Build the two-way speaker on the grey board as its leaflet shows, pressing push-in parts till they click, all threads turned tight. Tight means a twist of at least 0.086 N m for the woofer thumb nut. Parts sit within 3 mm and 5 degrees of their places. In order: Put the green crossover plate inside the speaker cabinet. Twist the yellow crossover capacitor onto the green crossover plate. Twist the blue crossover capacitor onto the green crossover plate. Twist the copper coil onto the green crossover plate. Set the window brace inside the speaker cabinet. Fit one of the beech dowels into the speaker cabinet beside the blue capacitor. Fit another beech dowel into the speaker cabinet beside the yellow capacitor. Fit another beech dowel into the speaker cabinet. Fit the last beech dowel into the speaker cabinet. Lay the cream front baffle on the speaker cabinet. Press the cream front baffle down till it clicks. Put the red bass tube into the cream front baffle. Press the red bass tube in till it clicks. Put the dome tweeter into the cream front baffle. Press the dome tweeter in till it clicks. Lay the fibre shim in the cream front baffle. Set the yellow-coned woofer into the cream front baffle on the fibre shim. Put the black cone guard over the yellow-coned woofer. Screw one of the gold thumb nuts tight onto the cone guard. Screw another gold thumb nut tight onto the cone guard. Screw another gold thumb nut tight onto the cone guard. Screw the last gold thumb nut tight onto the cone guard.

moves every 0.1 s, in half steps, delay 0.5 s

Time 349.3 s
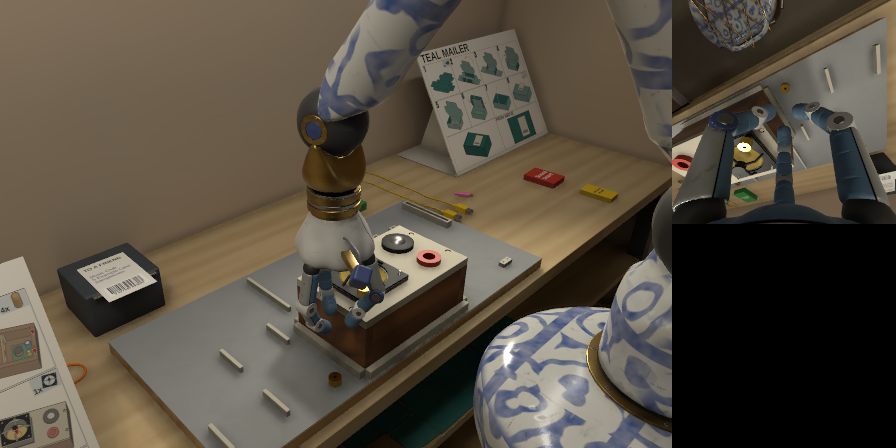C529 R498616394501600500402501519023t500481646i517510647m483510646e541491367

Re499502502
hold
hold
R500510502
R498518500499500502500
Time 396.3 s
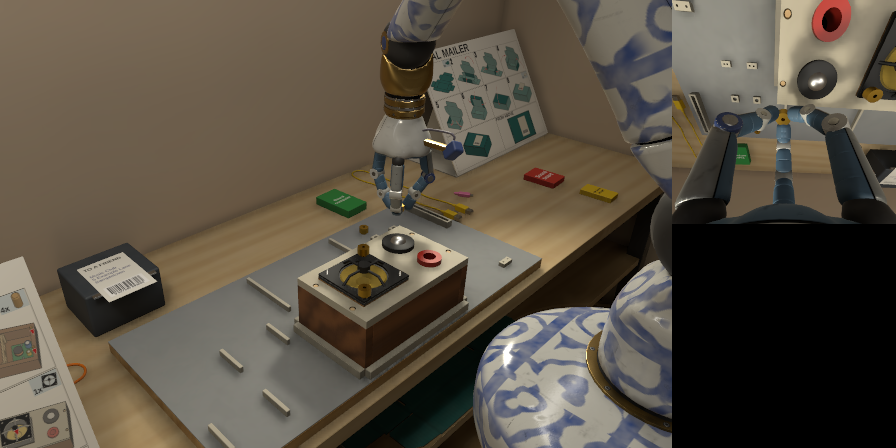C529 R520607454500600501412500453012t500485646i512507646m488506646e544496391

R449490434500406500500i491493495
R451494436500410500500
R463506449498426500500
R473522464498448500500
R485530481500472500500
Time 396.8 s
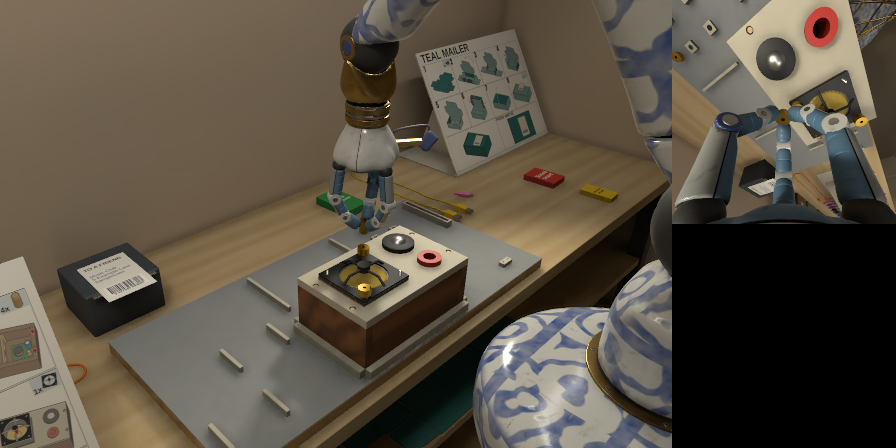C529 R506604435500600500485500401012t500485646i512507646m488506646e547492385

R496528493
R500516500
R502506501
hold
hold
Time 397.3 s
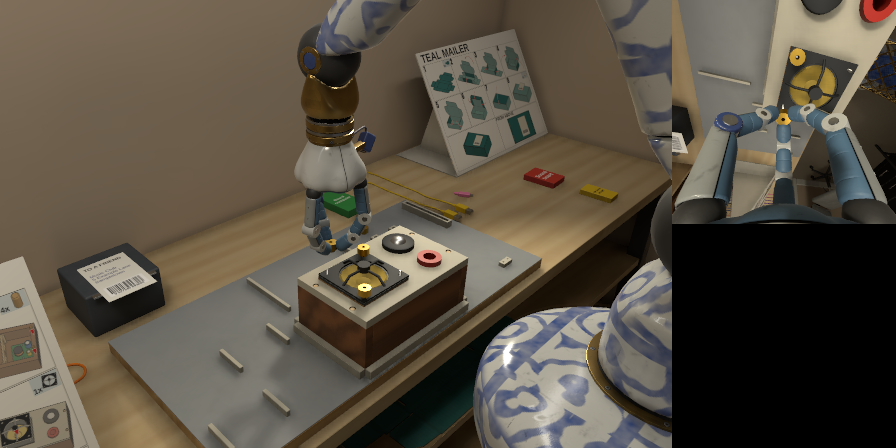C529 R495606421500600500550500414012t500485646i512507646m488506646e545493384

hold
R500502500500500502500
R501506498502502501500
R501506498502502501500
R500506500
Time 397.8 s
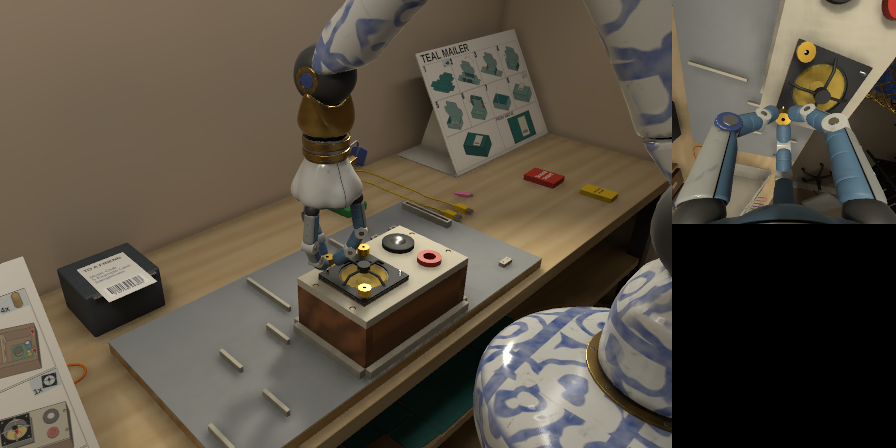C529 R495610421500600500552500414012t500485646i512507646m488506646e544493384

R500506502
R500506500
R500506500
R500506500
hold
hold
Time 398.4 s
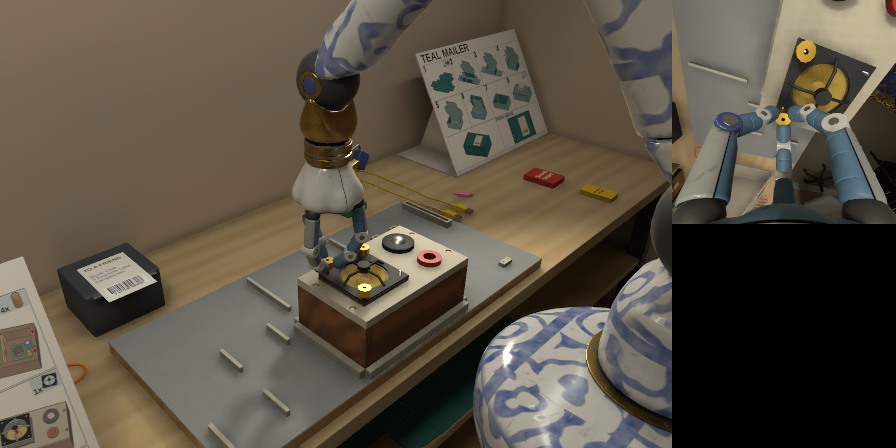C529 R495611421499600502551502414012t500485646i512507646m488506646e544494384

hold
Ri491492495m509493495
hold
hold
hold
hold
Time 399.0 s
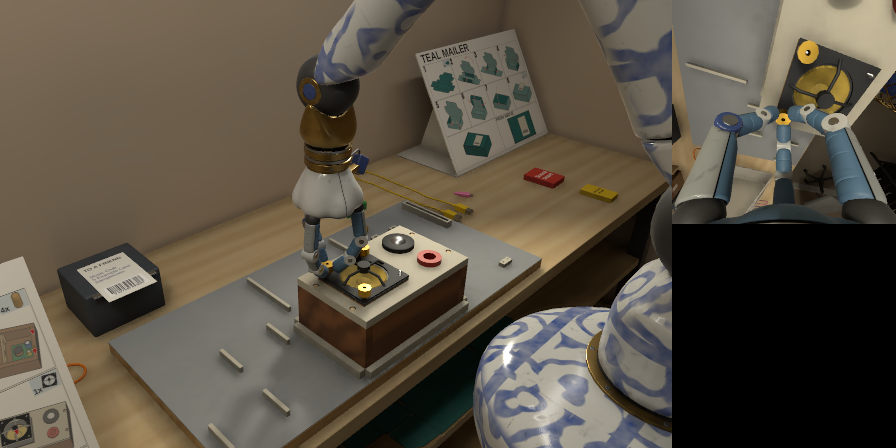C529 R495612421499600502551502414012t500485646i512506646m488506646e543494385

R500500500500530500500t500511495i490492494m510492494
R500500500500564500500
R502500500500586500500t500511494i489492493m511492493
R502500500499598502500
R502500501499602502500
R502500501498604500500i490493494
R502500500498604500500e479506474
R502500500500604500500
R502500500500606500500
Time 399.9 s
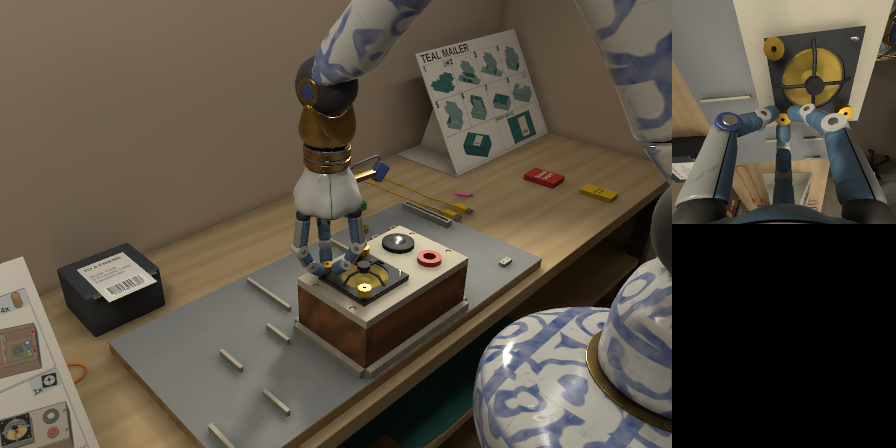C529 R495612421499600502493502400012t500485646i512506646m488506646e541494382

R502500501499602502500
R504500501499602502500
R504500499498604500500
R502500500498606500500i490490493m512491493e479510472
R502500500500604500500
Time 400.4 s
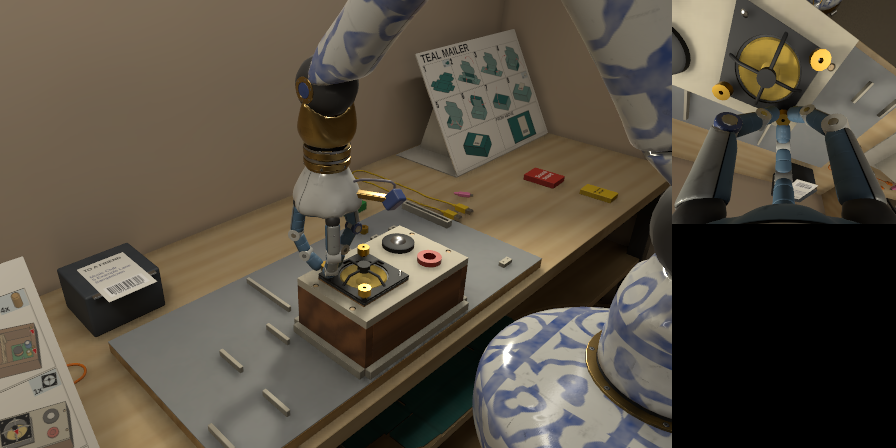C529 R495613421499600501413500451012t500485645i511507646m487506646e536495376

R502500500500602502500
R504500499499604502500
R503500497499604502500i488492493m511492493e476514471
R501500498498602500500
R501500498498604500500
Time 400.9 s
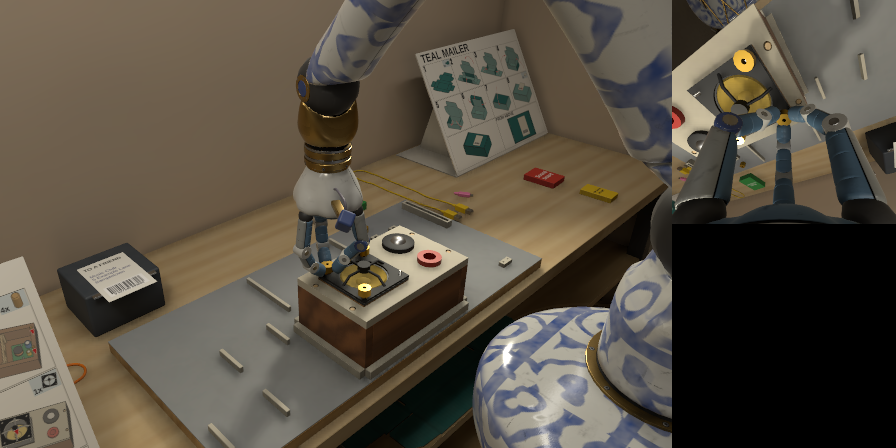C529 R495613421499600501411498546012t500486645i512507646m488507646e532498369

R502500500499604502500
R502500500500602502500e478522468
R500500500500604500500
R500498500499604502500i486493492m510492494
R500500500499604502500
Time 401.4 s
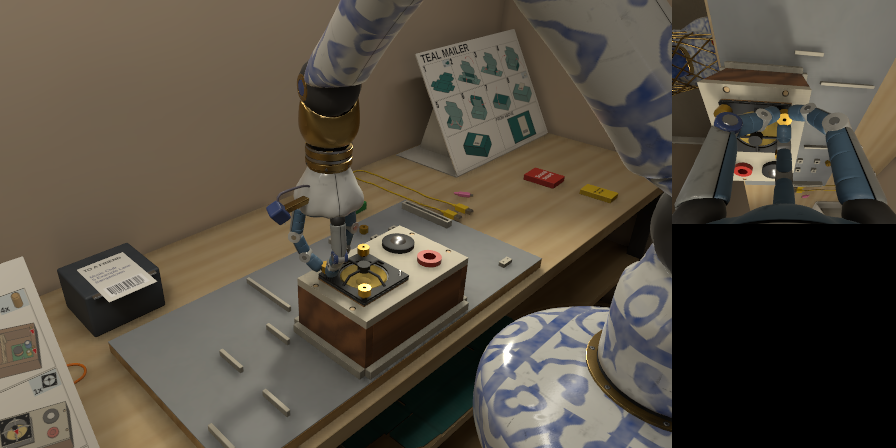C529 R495613421499600501480499598012t500486645i513506646m489507646e527500364

R500500500500602502500e474530469
R500498500500604500500
R500498502499606502500
R500500502499602502500e478532477
R502500501500604502500
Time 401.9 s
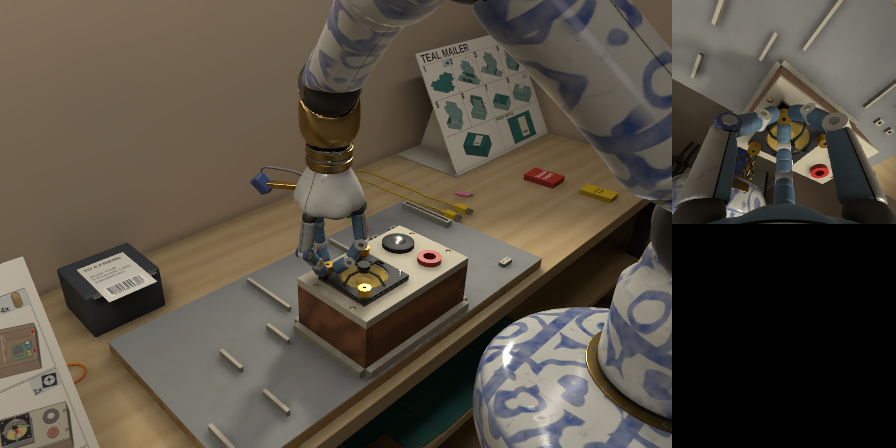C529 R495613421498600501570500571012t500486645i513506646m489506646e521506356

R500498502500602502500t500508496i491495495m509495495
R502498501499592502500t500503499i497498499m503498499
R502500501498568500500t500499500i501500500m500501500e486526487
R502500501500512498500t500499500i502500500m499500500
R500500502501454498500t500498500i502501500m499501500
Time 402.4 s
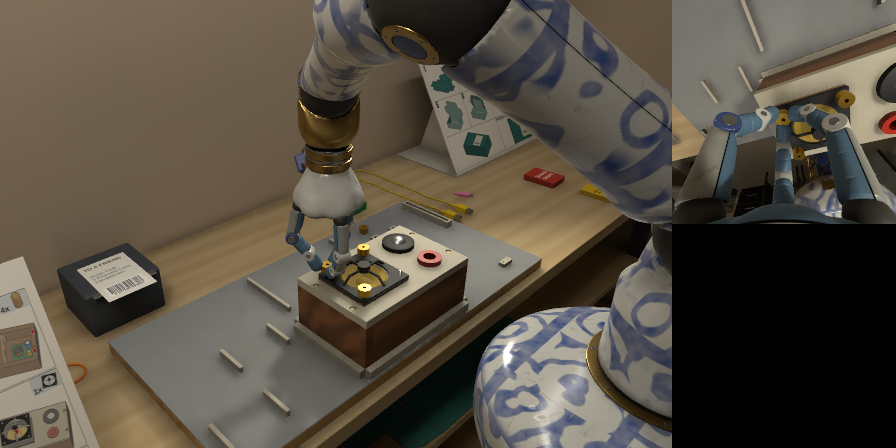C529 R495613421499600502598502481012t500485645i512507646m488506646e515514349

R500500502500418498500i502501500
R500500500500402498500e517470519
R500500500500398498500m500500499
R500498500500396498500t500501499
R500498500500396498500e520470524
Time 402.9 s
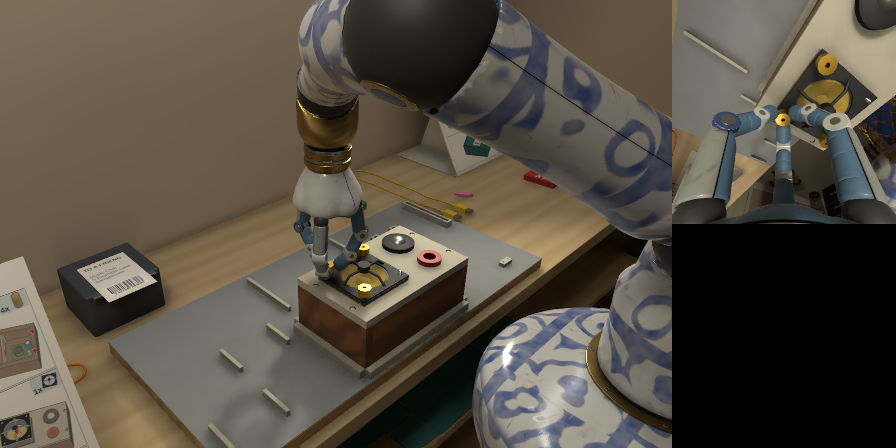C529 R495613421499600502578502437016t500483646i513507646m486507647e511521345

R500500500500396498500t500499500i501501500m498501500
R500500500500394498500
R500498502498396500500e521474528
R500498500498396500500i501501500m499501500
R500500500500396500500
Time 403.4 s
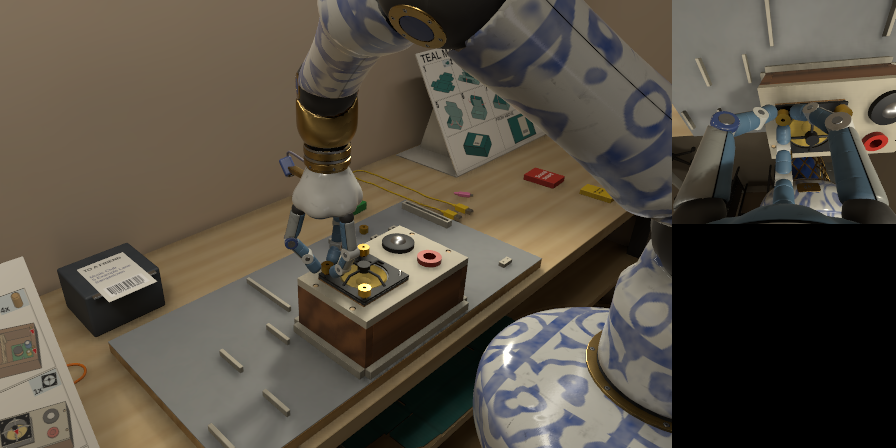C529 R495613421500600501594500534018t500483645i515508646m485508646e517511352

R500500500500396500500t500499501
R500498500500396498500
R500498500500396498500e520486524
R500500500500398500500
R500500500500398500500
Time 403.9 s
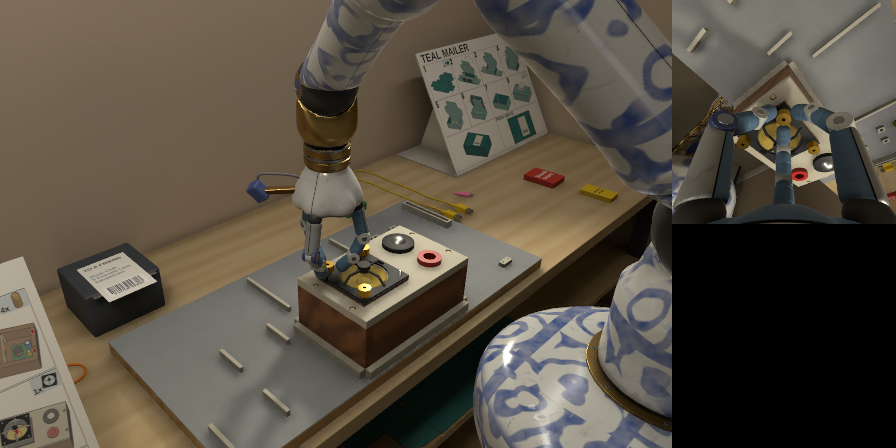C529 R495613421499600500522500597021t500482646i516509646m483509646e523504360

R502500500498396500500
R500500500498396499500e516490523
R500500500500396498500
R500498498500398500500
R500498500500396500500
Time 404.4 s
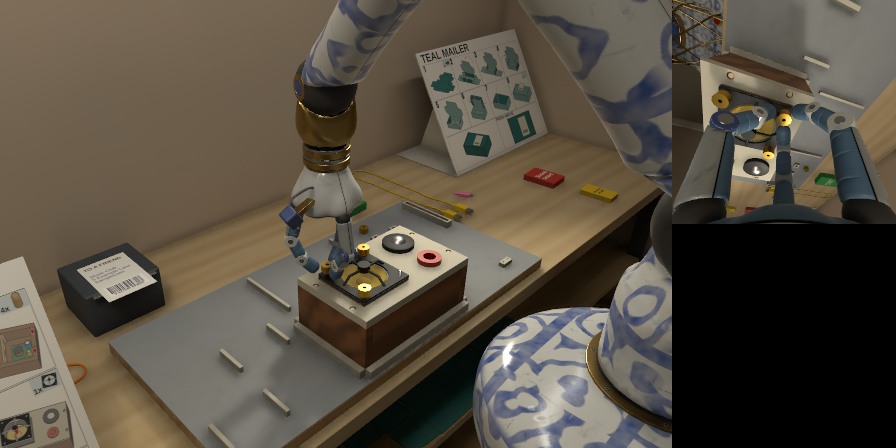C529 R495613421500600500431500572022t500481647i516510646m483509646e530499367

R500500500500396500500e515494521
R500500500500396500500
R502500500500396500500
R502500500498398500500
R500500500500396498500e511496518
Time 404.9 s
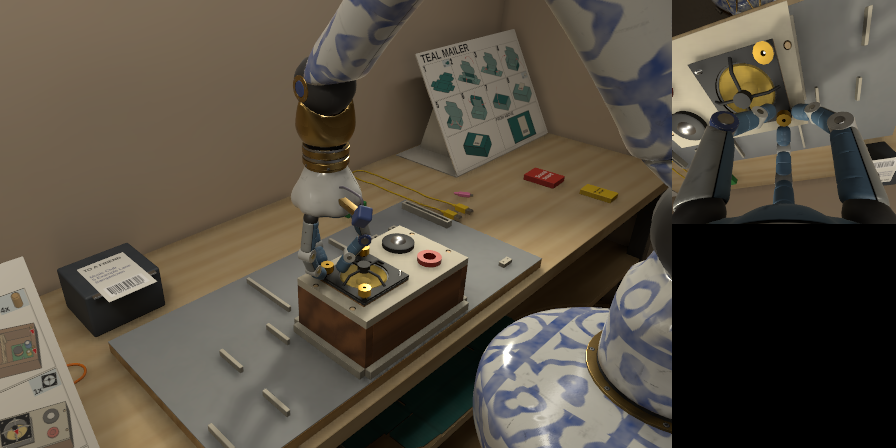C529 R495613421500600500400500492022t500481647i516510646m483509646e534497373

R500498500500394500500
R500500498500396500500
R500500500500400500500t500503500i498499500m502500500
R500500500500412500500t500505500i497498500m504498500
R500500500500428500500t500505500e509500510
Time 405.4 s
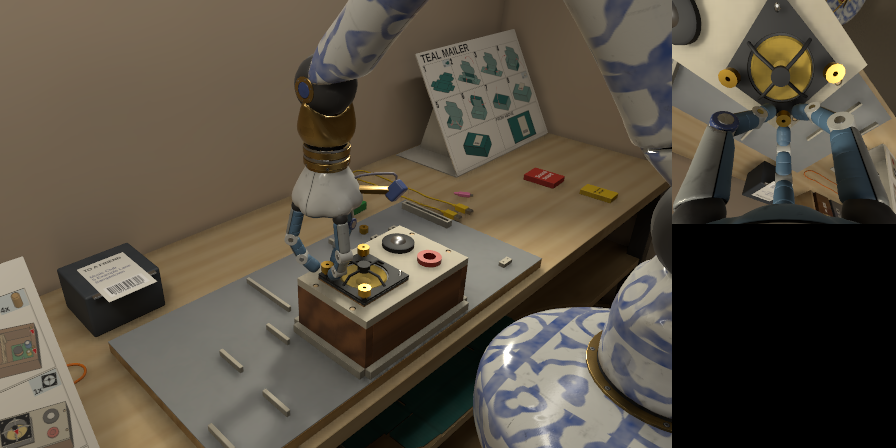C529 R495613421500600500452500412022t500481647i516510646m483509646e538495379

R500498500500458500500i496498500m504498500
R500498498500486500500t500500499i496498500m504498500
Ri498499500m499500500
Rt500506497i496497497m504498497
R500500500500506500500t500511496i491495495m509495495
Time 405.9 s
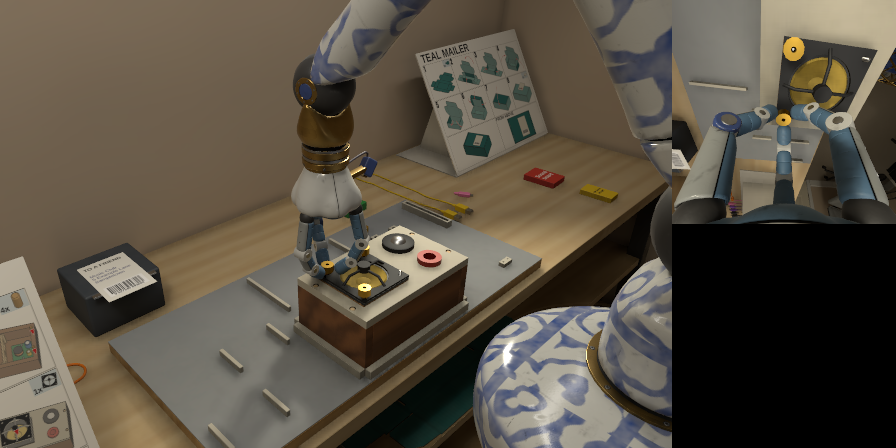C529 R495613421500600501546500411016t500484647i514508646m486508646e542495385

R500500500500530500500t500512496i489494494m511494494
R500500500500560500500t500509497i491495496m509495496
R502500500500584500500i491495495
R502500500500596500500t500509496i489495494m510493495
R502500500500604500500t500511495i488494493m511492493e484502475
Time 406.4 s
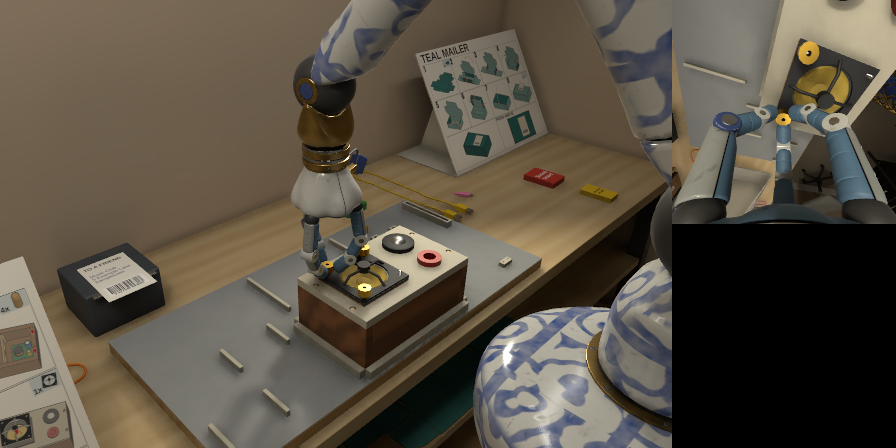C529 R495613421500600501550500413013t500485646i513507646m488507646e543495385

R500500500500606500500i487494493m512492493
R500500498500604500500
R500500500500602502500
R500500500500602500500m512491493
R500498500500606500500e479506472
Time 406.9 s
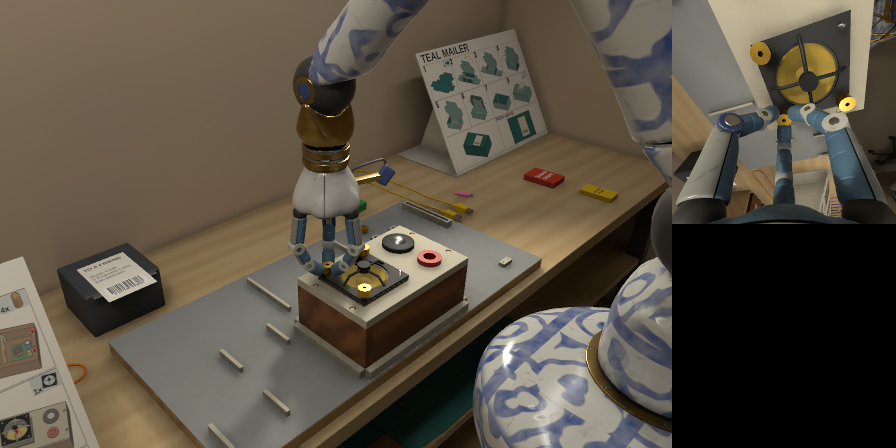C529 R495613421500600500475500403012t500486647i512507646m488507646e539495381

R500500500500606500500
R500500500502602500500
R500500500502602500500
R500500500500604502500
R502500501500604502500e481512472
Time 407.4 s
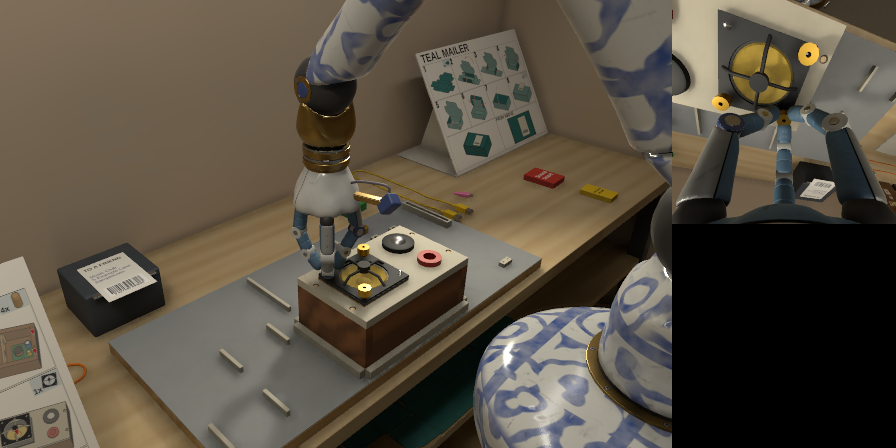C529 R495613421500600500405500469012t500486647i512507646m488507646e535496375

R502500501500604500500
R500500500500604500500
R500500502500604502500
R502500501502604500500
R502500501502602500500e473522467
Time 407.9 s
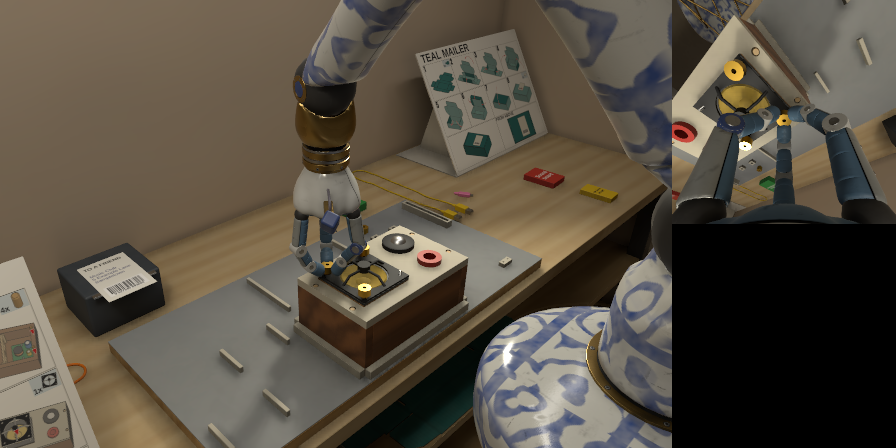C529 R495613421500600500422500562012t500486647i512507646m488507646e530499368

R500500502500604502500
R502500501500604502500
R502500501500604500500
R502500501500604500500i486495493e474530469
R502500501502604500500
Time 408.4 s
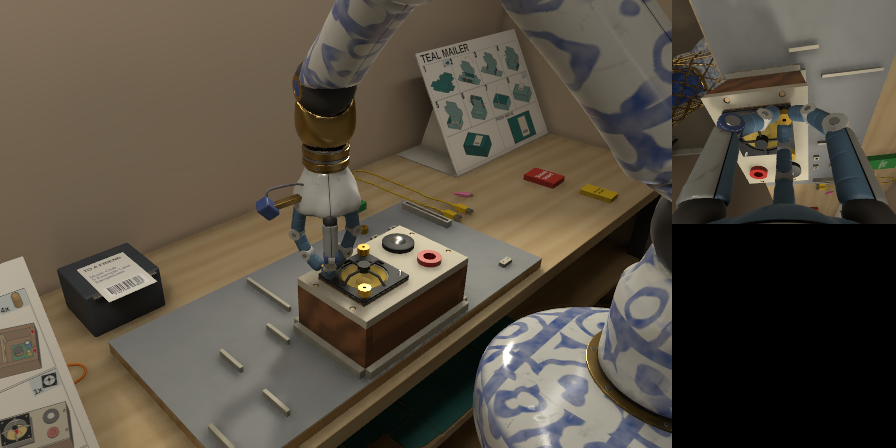C529 R495613421500600501509499600012t500486647i513507646m488507646e524503360

R502498501502602500500
R502500501500604500500
R502500500500604500500
R502500500502602500500e477536475
R502500501502602500500t500509496i490497495m509493494
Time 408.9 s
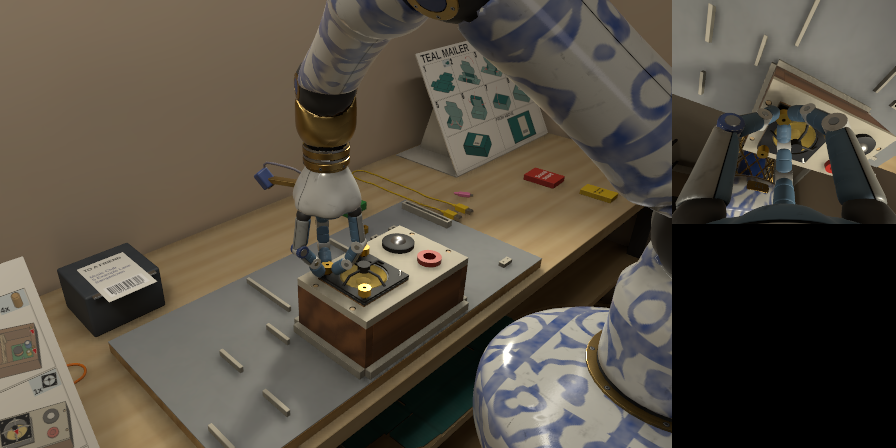C529 R495613421500600500583500556012t500486647i512506646m488507646e519509355

R502500500500590500500t500503498i497499498m503498498
R502500501500570502500t500499500i501500500m500501500
R502500500500514500500t500498500m499501500e497508497
R500500500500454498500t500498500i502501500m499500500
R500500500500418498500t500498500i502501500m498501500
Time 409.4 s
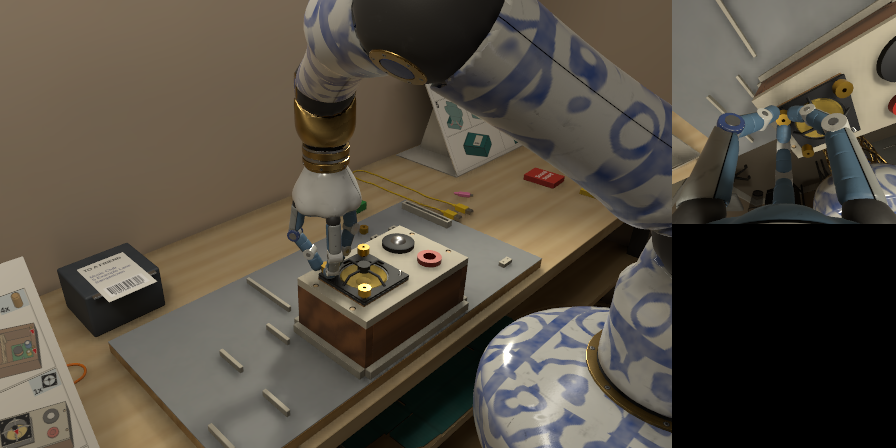C529 R495613421500600501592500462012t500486647i512506646m487507646e513517348

R500498500500402500500t500497500i503502500m497502500e516470517
R502498500500396500500
R500500500500396500500m499501500
R500500500500396500500
R500500500500396498500e520474524
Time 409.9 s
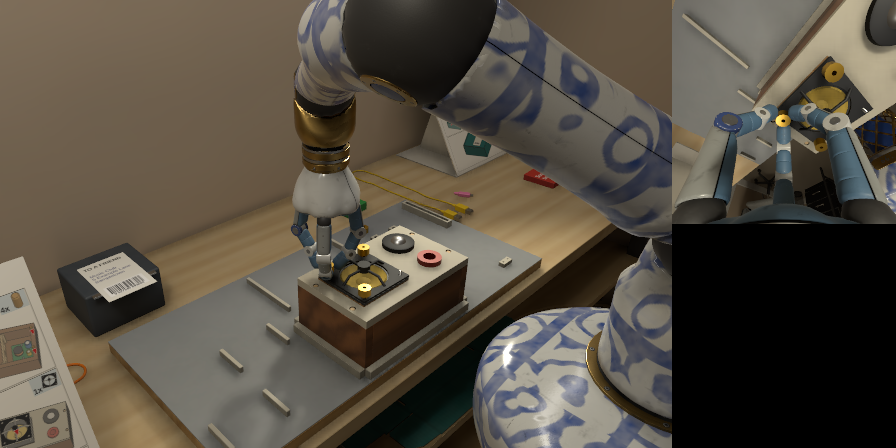C529 R495613421501600500586500449017t500483647i513507646m485508647e511520347

R500498500500396498500
R500498500498394499500
R502500500498396500500i501501501e521476526
R500500500500398500500
R500500498500396500500i501501500
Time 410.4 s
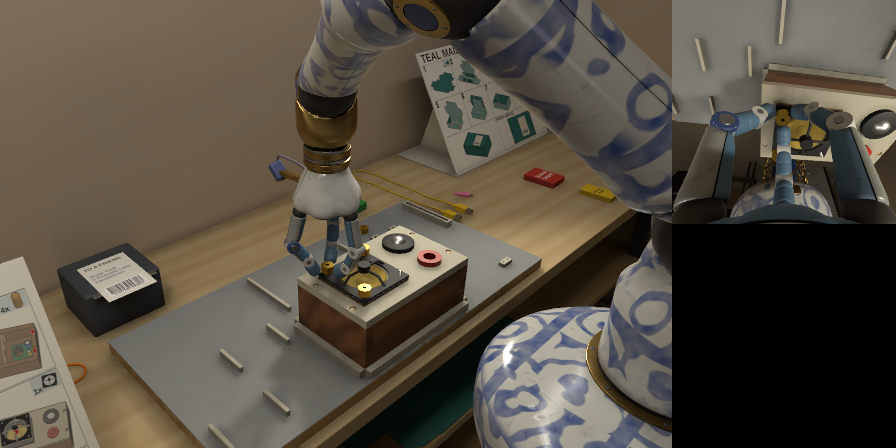C529 R495613421500600501586499552022t500480647i516509646m483510647e518510353

R500498500500396500500
R500498502500396498500
R500500500500398498500e518486524
R500500500498396500500
R500500500498396500500
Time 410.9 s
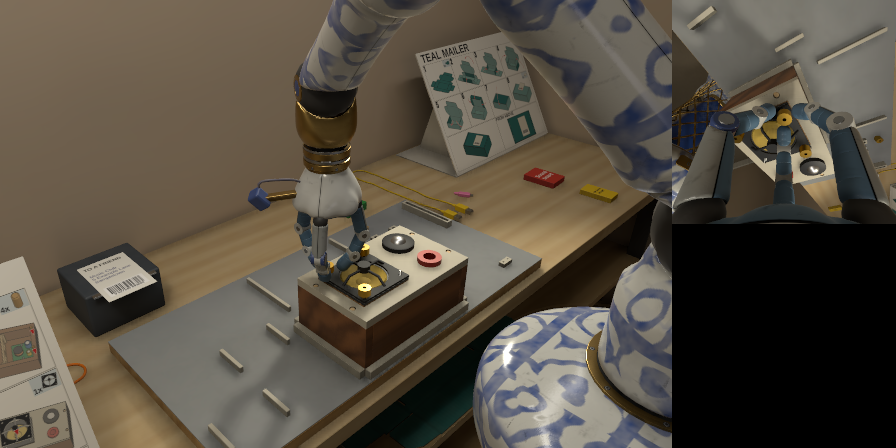C529 R495613421500600501503499600023t500480647i517510647m483510647e524503361

R500498500500396500500
R500498500500398498500e515492521
R500500500500398498500
R500500500500396500500
R500500500500396500500
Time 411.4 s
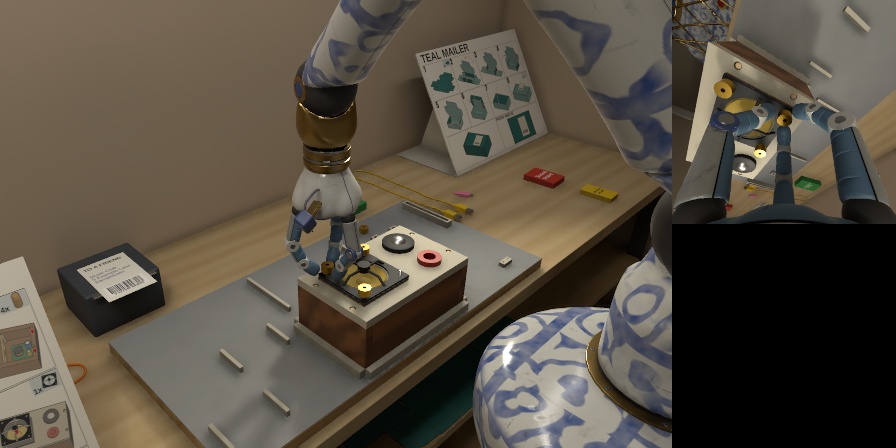C529 R495613421500600500418500557023t500480647i517510646m483510647e530498369

R500500500500398500500e513494519
R500500500500396498500
R502500500500398498500
R500498500498398500500
R500498498498396500500
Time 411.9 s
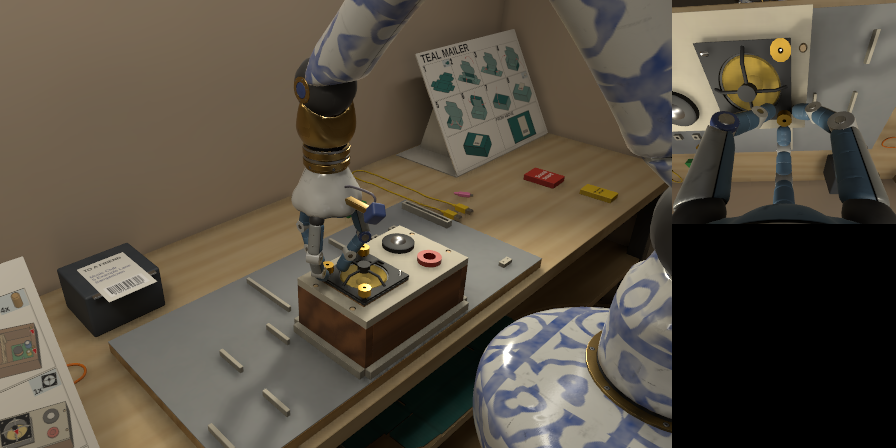C529 R495613421500600501407500463023t500480647i517510646m483510647e535496375

R500500500500396500500e512498516
R500500500500398500500t500504499i498499500m503499500
R500500498500410500500t500506499i496498500m505498500
R500500500500428500500t500506500m505497500
R500500500500458500500t500501500i496498500m505497500
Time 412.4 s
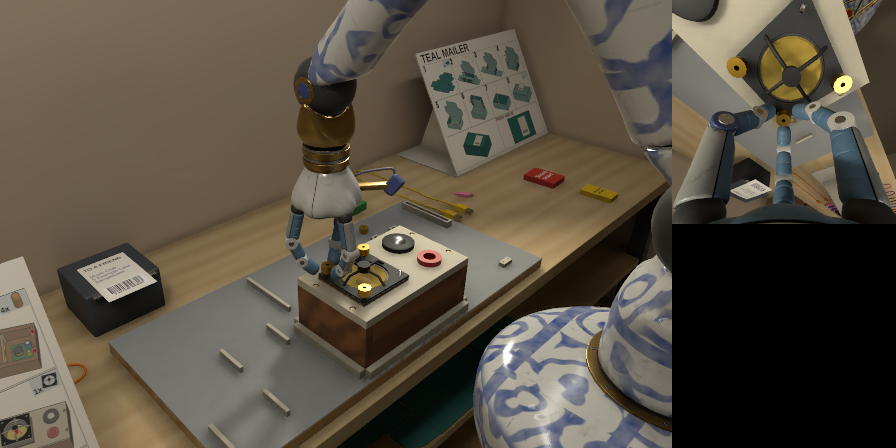C529 R495613421500600500470500405023t500480647i517510646m483510647e539495380

Rt500499500i496498500m502498500
R502500500t500503499i499499500m502499499
R502500500500500500500t500508497i494497497m506496496
Rt500512495i490494494m512494493
R500500500500506500500t500513494i487492492m514492492
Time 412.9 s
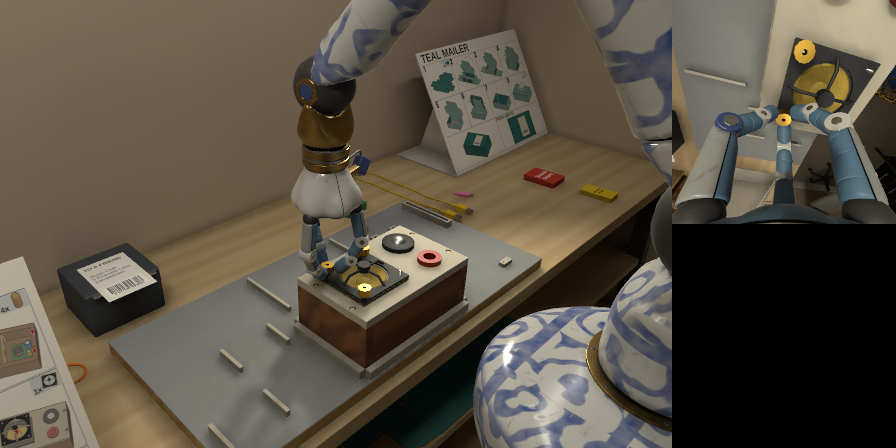C529 R495613421500600501551500414015t500485647i514508647m487508647e542495385

R500498500500532500500i488492493
R500498500500560500500
R502500500500582500500i489492493
R502498500500598500500e484502477
R502498500500604500500
R502498500500604500500
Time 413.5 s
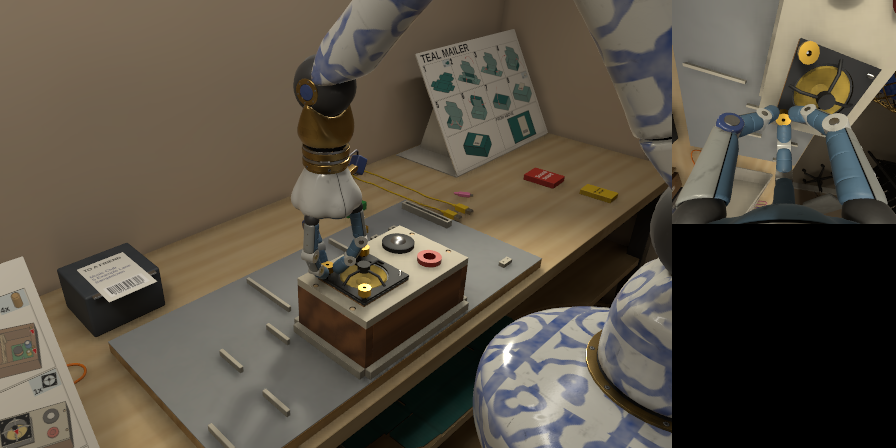C529 R495613421500600501547500412012t500486647i512507646m489507646e542495385

R502498500500604500500
R502500500500602500500m512490492
R502498500500604500500e481506474
R502498500500604500500
R502498500500604500500
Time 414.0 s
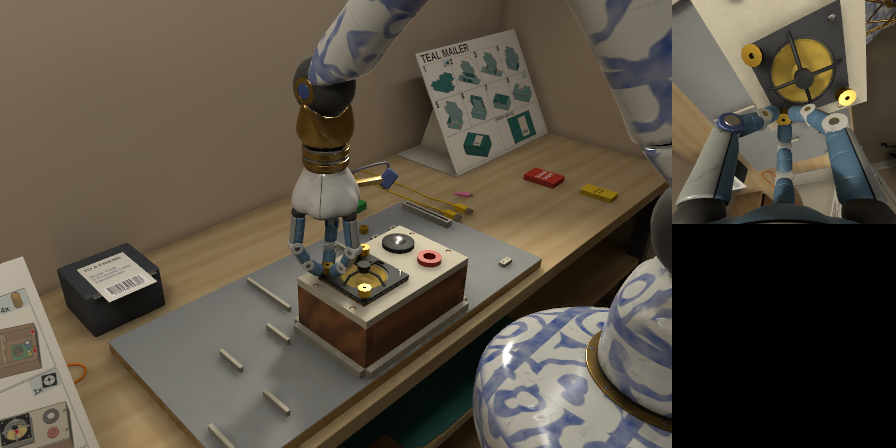C529 R495613421500600500464500407012t500486647i512507646m489507646e538495380

R502498500500604500500
R502498500500604500500e481510472
R502498500500604500500
R502498500502604500500
R502498500502604500500
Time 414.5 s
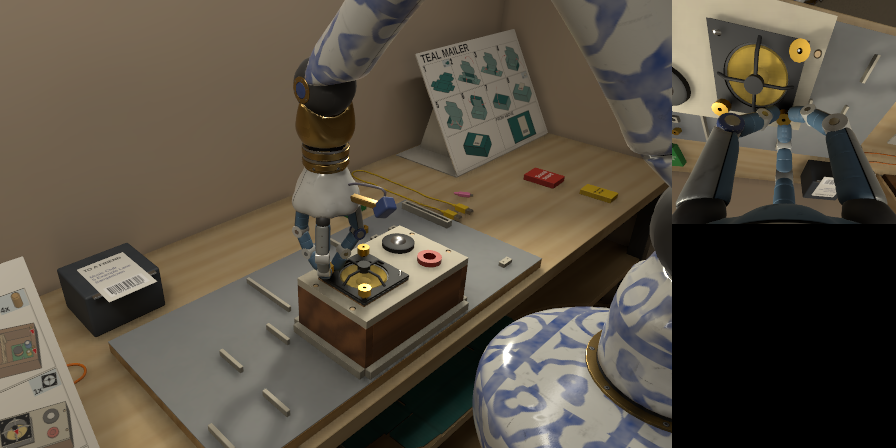C529 R495613421500600500402500478012t500486647i512507646m489507646e534497374

R502498500500602502500e478514470
R502498500500604502500
R502498500500604500500
R502498500500606500500m511489492
R502498500502604500500
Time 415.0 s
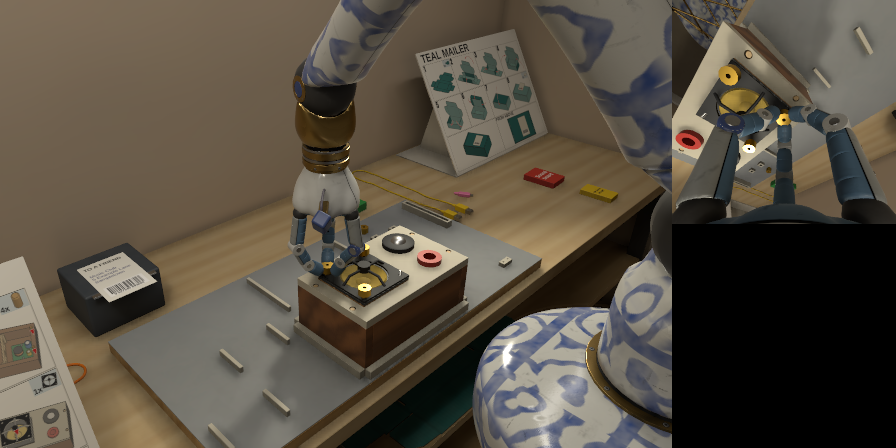C529 R495613421500600501428500569012t500486647i512508646m489507646e529500367

R500498500502602500500e476524469
R500498500500604502500
R500498500500604502500
R500498500500602500500e476530471
R500498502502602500500
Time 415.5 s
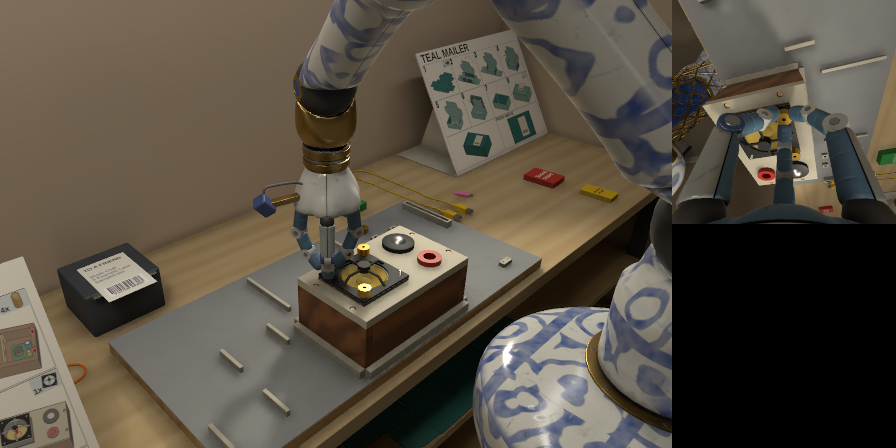C529 R495613421500600500519500598012t500486647i512507646m489507646e522505359

R500498502502604500500
R500498502500606502500
R500498502500606502500e478534477
R502498501502602500500t500509496i492493495m509492495
R502498500502590500500t500503499i497498499m503497499
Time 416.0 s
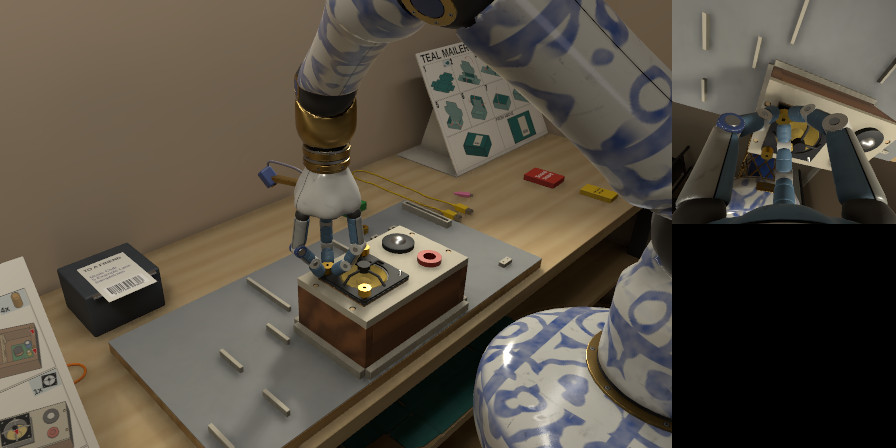C529 R495613421500600500592500539012t500486647i512507646m488507646e516513352

R502498501500570500500t500499500i501500500m500501500
R502500501500512500500i501501500m499501500
R500500502500454500500t500499499i502501499m499501499e506490507
R500500500500418498500t500498499i503501500m499501499
R500500500500400498500t500497500i503502500m498501499
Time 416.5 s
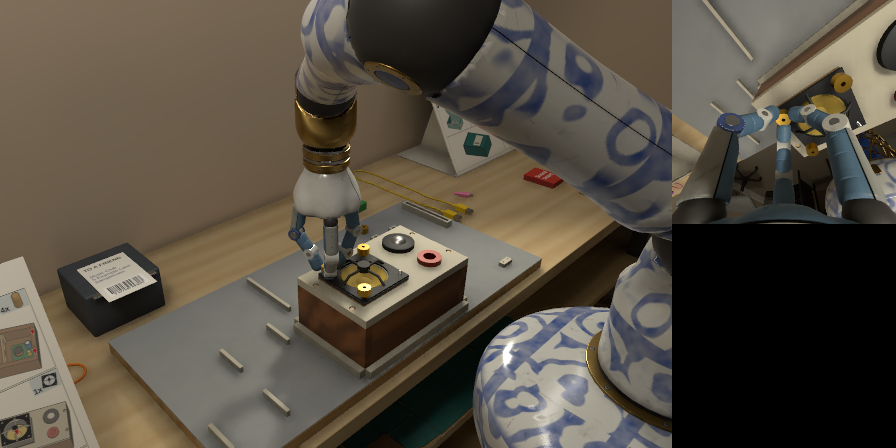C529 R495613421500600501584500445012t500485647i512507646m488507647e511521346

R500498500498396500500t500497500i502501500
R502498500498396500500m498501500e520468522
R500500500500396500500t500499500i501500500
R500500500500396500500i501500501
R500498500500396500500
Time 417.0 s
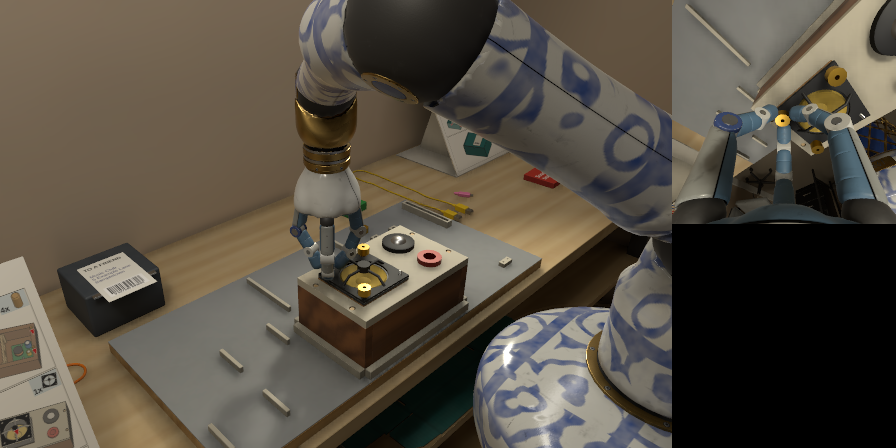C529 R495613421501600501594500466018t500482647i514509646m486508646e513517348

R500498500500398500500e520476522
R500500500500398498500
R500500500500396498500
R500498500500396500500
R500498500500396500500
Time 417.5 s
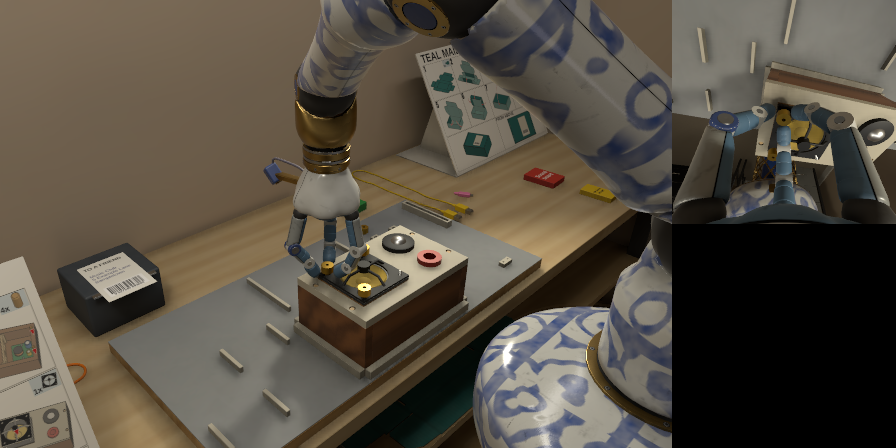C529 R495613421500600500579500561023t500480647i516510646m484509646e519508355

R500500500500396500500e521484526
R500500500498398500500
R500500500500396498500
R500498500500396500500
R500500500500398500500e518488524
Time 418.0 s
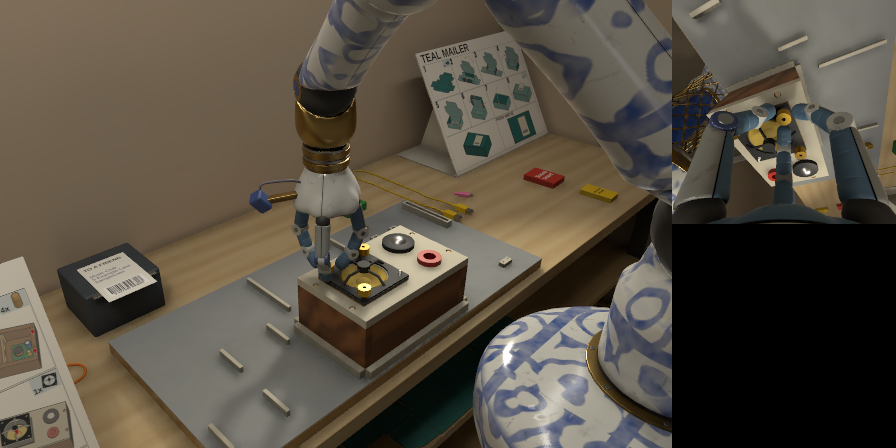C529 R495613421500600501503499600023t500480647i516510647m483509646e524503361

R502500500500396498500
R500500500500396498500
R500498500500396500500
R500498500498396500500e517494520
R500500500500398500500
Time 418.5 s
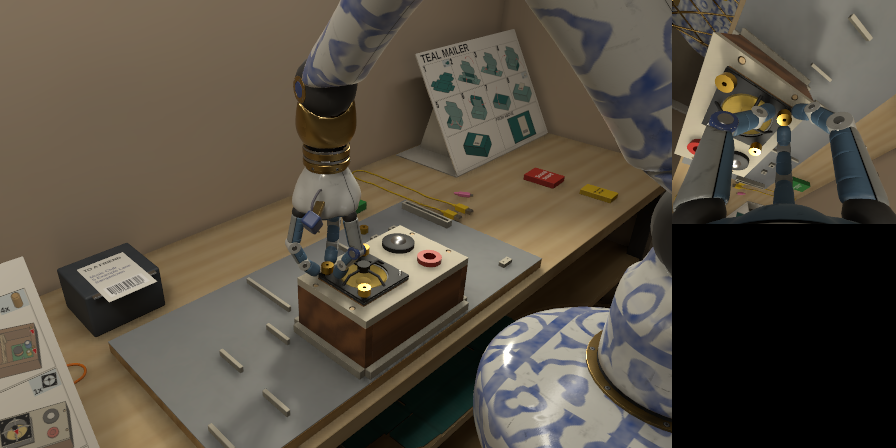C529 R495613421500600501418499557023t500480647i516510647m483509646e530499369

R500500498500396500500
R500500500500396500500
R500498500500396500500
R500500500500396500500
R500500500500398500500e511498518
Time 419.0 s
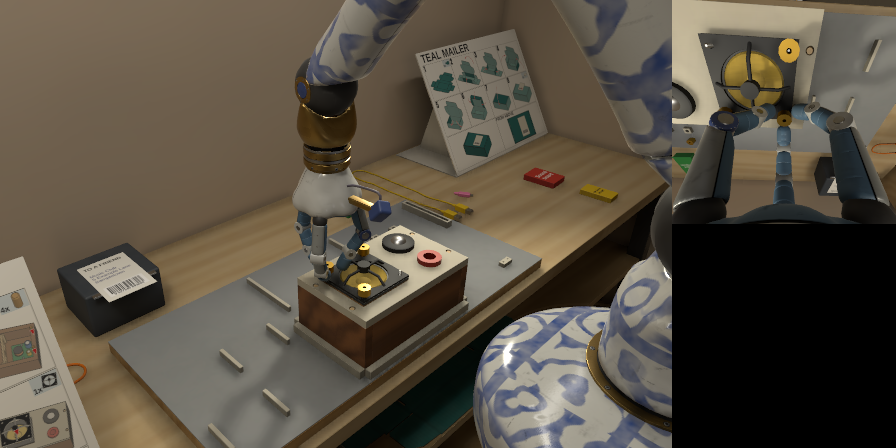C529 R495613421500600500407500463023t500480647i516510647m483509646e535496375

R500500500500400500500t500504500i497498500m502499500
R500500498500408500500t500506500i495497500m504498500
R502500500500426500500
R502498500500458500500t500501500i495497500m504498500
Rt500500499i500500499m502499500
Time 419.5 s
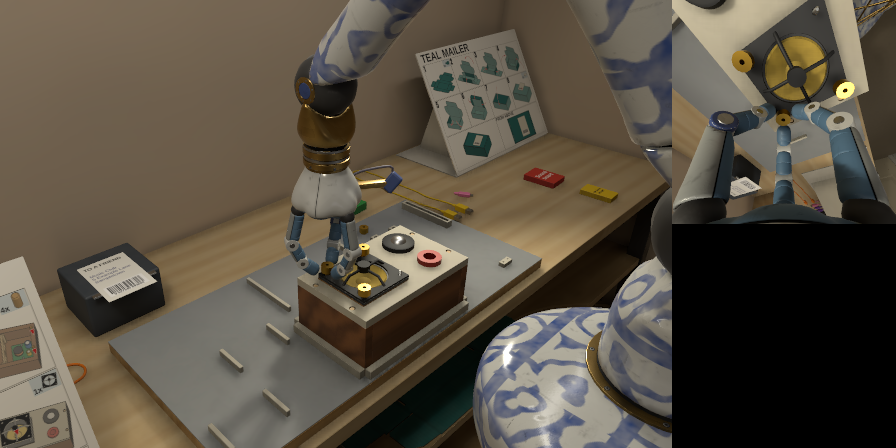C529 R495613421500600500489500401023t500480647i516510647m483509646e540495382

R500500500t500506497i494497497m505497497
Rt500511495i490495494m509495495
R500500500500506500500i490494495
R500498500500532500500i490494494
R502498500500560500500i490493494m509495495
